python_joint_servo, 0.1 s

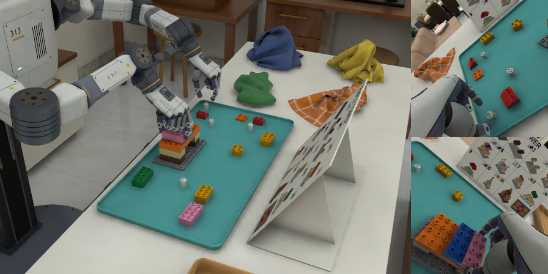R joints 82 17 -87 101 46 -88 83, 557 27 91, 0 0 -100, 100 0 0, 39, tips 16 10 125, 15 82 125, 6 45 62, -10 43 56, -22 42 51. L joints 36 69 -40 117 51 -66 40, 524 330 54, 0 0 -100, -100 5 0, 18, tips 15 -24 124, 15 -70 125, 6 -44 74, -10 -40 66, -21 -39 59. Torso joints 600. Camera 1073 -1005 800, -32 78 -53, 92 39 2
right.servo_j([1.429, 0.293, -1.511, 1.757, 0.805, -1.538, 1.453])
right.gripper.move(0.039)
right.move_thumb(0.016, 0.010, 0.125)
right.move_index(0.015, 0.082, 0.125)
right.move_middle(0.006, 0.045, 0.062)
right.move_ring(-0.010, 0.043, 0.056)
right.move_little(-0.022, 0.042, 0.051)
left.servo_j([0.635, 1.209, -0.707, 2.041, 0.897, -1.150, 0.701])
left.gripper.move(0.018)
left.move_thumb(0.015, -0.024, 0.124)
left.move_index(0.015, -0.070, 0.125)
left.move_middle(0.006, -0.044, 0.074)
left.move_ring(-0.010, -0.040, 0.066)
left.move_little(-0.021, -0.039, 0.059)
torso.move(0.600)

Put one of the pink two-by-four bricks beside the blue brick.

right.servo_j([1.426, 0.295, -1.512, 1.768, 0.801, -1.544, 1.460])
right.gripper.move(0.024)
right.move_thumb(0.017, 0.034, 0.121)
right.move_index(0.017, 0.059, 0.122)
right.move_middle(0.006, 0.045, 0.063)
right.move_ring(-0.011, 0.043, 0.056)
left.move_thumb(0.014, -0.024, 0.124)
left.move_middle(0.006, -0.044, 0.073)
left.move_ring(-0.010, -0.040, 0.067)
